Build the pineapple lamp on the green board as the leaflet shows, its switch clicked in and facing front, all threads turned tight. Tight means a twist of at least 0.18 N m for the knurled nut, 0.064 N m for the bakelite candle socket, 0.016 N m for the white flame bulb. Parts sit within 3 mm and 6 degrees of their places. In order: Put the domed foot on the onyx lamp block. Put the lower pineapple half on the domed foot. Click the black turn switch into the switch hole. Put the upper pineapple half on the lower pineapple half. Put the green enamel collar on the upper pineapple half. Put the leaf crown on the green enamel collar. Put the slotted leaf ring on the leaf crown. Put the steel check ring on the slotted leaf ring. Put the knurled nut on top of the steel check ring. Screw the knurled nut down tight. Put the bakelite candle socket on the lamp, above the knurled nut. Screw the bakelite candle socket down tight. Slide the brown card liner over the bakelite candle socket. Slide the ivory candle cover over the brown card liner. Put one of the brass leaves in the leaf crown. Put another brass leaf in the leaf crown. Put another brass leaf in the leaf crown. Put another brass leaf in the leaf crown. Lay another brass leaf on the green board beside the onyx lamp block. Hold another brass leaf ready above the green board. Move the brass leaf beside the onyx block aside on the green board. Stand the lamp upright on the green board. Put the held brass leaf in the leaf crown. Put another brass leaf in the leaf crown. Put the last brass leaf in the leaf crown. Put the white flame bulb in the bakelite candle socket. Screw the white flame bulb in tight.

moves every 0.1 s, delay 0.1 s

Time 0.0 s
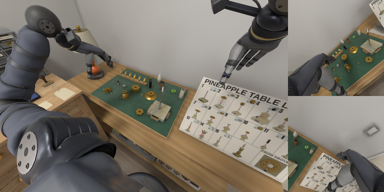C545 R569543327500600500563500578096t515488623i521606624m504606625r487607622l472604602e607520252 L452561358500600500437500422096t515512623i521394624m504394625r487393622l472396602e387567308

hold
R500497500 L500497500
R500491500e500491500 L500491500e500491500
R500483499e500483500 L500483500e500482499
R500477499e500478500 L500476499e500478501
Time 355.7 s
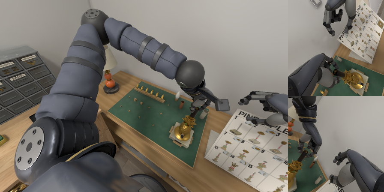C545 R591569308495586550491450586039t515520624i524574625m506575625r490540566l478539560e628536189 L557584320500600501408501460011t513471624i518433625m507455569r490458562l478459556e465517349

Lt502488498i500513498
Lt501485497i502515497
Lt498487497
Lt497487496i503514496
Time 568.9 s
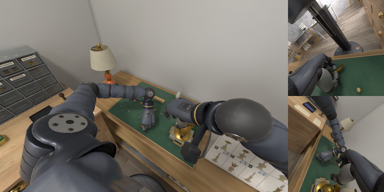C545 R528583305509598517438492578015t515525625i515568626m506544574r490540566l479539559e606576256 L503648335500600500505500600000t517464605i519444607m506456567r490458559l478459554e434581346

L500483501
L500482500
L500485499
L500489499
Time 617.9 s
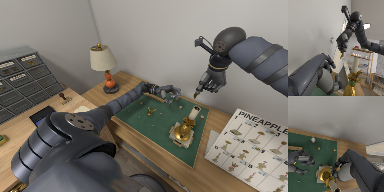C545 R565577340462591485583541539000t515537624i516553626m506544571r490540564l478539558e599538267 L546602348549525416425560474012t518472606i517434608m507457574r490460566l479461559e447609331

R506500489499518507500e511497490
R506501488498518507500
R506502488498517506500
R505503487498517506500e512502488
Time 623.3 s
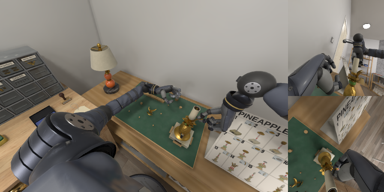C545 R564595315439572532554568451000t515537624i516553626m506544571r490540564l478539558e620549244 L546602348549525416425560474012t518472606i517434608m507457574r490460566l479461559e447609331

R500503500
R500503500
R500502500
hold
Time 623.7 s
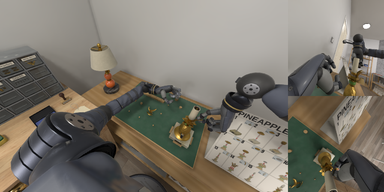C545 R564597315439572532554568451000t515537624i516553626m506544571r490540564l478539558e620549244 L546602348549525416425560474012t518472606i517434608m507457574r490460566l479461559e447609331

R500501500
hold
hold
Lt500503504i499496506
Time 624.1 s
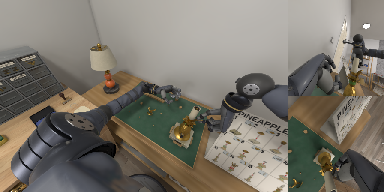C545 R564597315439572532554568451000t515537624i516553626m506544571r490540564l478539558e620549244 L546602349549525416425560474012t518472606i517434608m507457574r490460566l479461559e447609331

Lt500513514i497484515
Lt499527517i498470516
Lt499533512i500468508
Lt499525504
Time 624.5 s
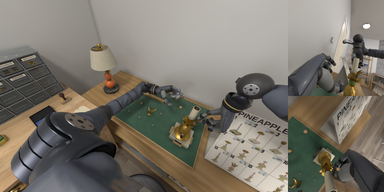C545 R564597315439572532554568451000t515537624i516553626m506544571r490540564l478539558e620549244 L546602348549525416425560474044t517492623i514409625m507457574r490460566l479461559e447609331

Lt498512499i500491499
Lt498505498
hold
Rt500502500i500498500 Lt499493501i500504501
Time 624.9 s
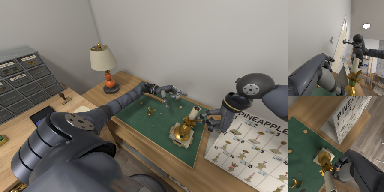C545 R564597315439572532554568451000t515537624i516553626m506544571r490540564l478539558e620549244 L546602349549525416425560474070t515511623i515395624m507457574r490460566l479461559e447609331

Rt500501500i500499500 Lt500484501i500511501
R500501500t500499500i500501500 Lt500483501i500512500
R500501499t500498500i500503500 Lt500487500i500509499
R501501499t500497500i499504500 Lt500486500i500510499
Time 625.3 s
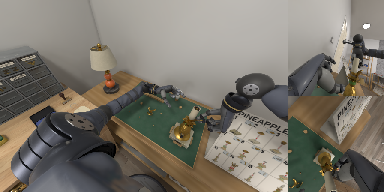C545 R564597315439572532554568451000t514535625i517552626m506544571r490540564l478539558e620549244 L546602348548525416425560474048t515495624i515409625m507457574r490460566l479461559e447609331

R501501499t500496499i498509501 Lt500485500i500513500
R501501499t501491499i498519500m500500501r500500501l500500501 Lt500487500i500514500
Rt501494500i498517501m500500502 Lt500490500i500513500
R501500499t500498500i499507498m500500502r500500502l500500501 Lt500492500i500512500
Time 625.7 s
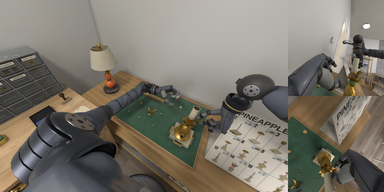C545 R565597315439572532554568451010t515528624i515562627m506544572r490540564l478539558e620550244 L546602348548525416425560474024t515479624i515424625m507457574r490460566l479461559e447609331

R503498498t500501500i500500499m500500502l501500501 Lt500492500i500511500
R505496497 Li500508500
R506494496 L500501500501501501500t501497499i501504499m500500499r500500499l500499499
R508493495 L499503500503502503500t500499500i500502500m499500500r501500500l500499500
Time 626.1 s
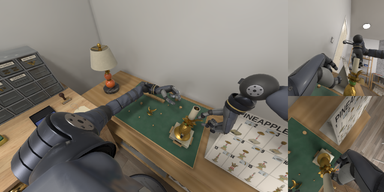C545 R566596314439572532554568451011t515528624i515566626m507544574r490540566l479539559e621550243 L546602348548525416424560474009t515471624i515436625m507457574r490460566l479461559e447609331

R510491494 L498506500506504505500t500497500i500503500
R511490493 L496508499508506507500i500502501r500500501
R512489493 L495510499511507508500t500498500i500501500
R513489493 L494512498514508509500t500495499i500505499m500500497r499499498l500500498
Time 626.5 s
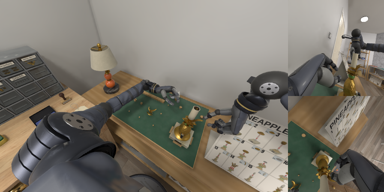C545 R571592311439572532554568451011t515528624i515566626m507544574r490540566l479539559e622548239 L544605348540537416418556485005t515468624i516438625m506457574r490460566l478460559e448606334

R510492494e504492490 L494513498515509508500t500499500i500502500m501500500r500499500l500501500
R506495496e502493494 L494512498515510507500t500496499i500505499m500500498r500500498l501500499
R502497498e501497497 L494512498515510506500t500502501i500498501m500500502r500500501l501500501
R501499500e500500500 L493512499516509505500
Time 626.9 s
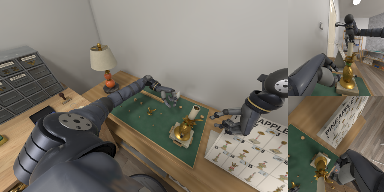C545 R574589309439572532554568451011t515528624i515566626m507544574r490540566l479539559e624545235 L541611348523558422412547509000t515465624i516442625m506457573r490460565l479461558e449601339

Re500502501 L493512498516509503500
L493511498516510502500
L492511497516511502500
L492510498516511501500
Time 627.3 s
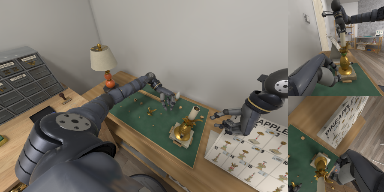C545 R575589309439572532554568451011t515528624i515566626m507544574r490540566l479539559e624546235 L537618348510576436413538531004t515468625i516439626m506457574r490459566l479461559e450597341

L492510498515511499500
L492510498514512498500
L491510498514512498500
L491509499514512498500
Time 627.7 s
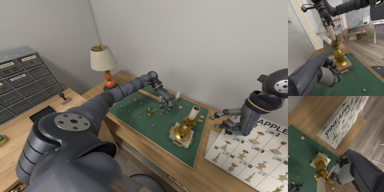C545 R574589309439572532554568451011t515528624i515566626m507544574r490540566l479539559e624546235 L533623347501589454421529554004t515468625i516439626m506457574r490459566l479461559e450595343

L490509499513513497500
L491509498512514496500
L491508499511515495500
L490507500510515495500
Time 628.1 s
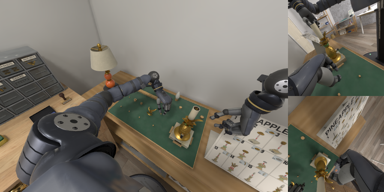C545 R574589309439572532554568451011t515528624i515566626m507544574r490540566l479539559e624546235 L529627347499596472435521573004t515468625i516439626m506457574r490459566l479461559e449594343

L490506501510515496500
L489506501509516496500
L490505502507517496500
L490504503506517496500
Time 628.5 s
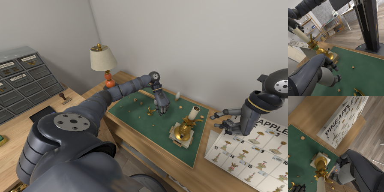C545 R574589309439572532554568451011t515528624i515566626m507544574r490540566l479539559e624546235 L524630349501599486456513589004t515468625i516439626m506457574r490459566l479461559e448594343

L491503504505517496500
L490502504505518497500
L491502504504519498500e503491506
L491501504503518498500e501484510
